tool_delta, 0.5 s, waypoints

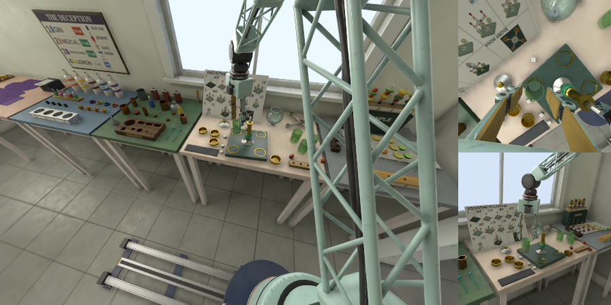R 47 533 731, 0 100 0, 51 0 -86, 68. Base. Camera 659, 0 75 66, 100 0 0

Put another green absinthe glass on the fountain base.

R522527398500500497500 B500500500
